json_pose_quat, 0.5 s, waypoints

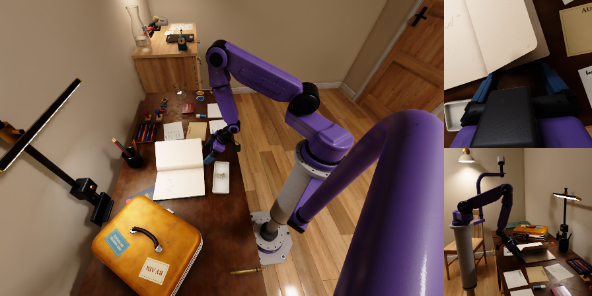R 420 113 28, 45 34 -83, 60 -80 0, 94. Camera 29 479 674, 42 -51 -75, -78 -63 0
{"arm": {"position": [0.420, 0.113, 0.028], "rotation": [0.095, -0.907, -0.302, -0.278], "gripper": 0.094}}

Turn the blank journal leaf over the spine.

{"arm": {"position": [0.402, 0.135, 0.036], "rotation": [0.111, -0.892, -0.298, -0.321]}}
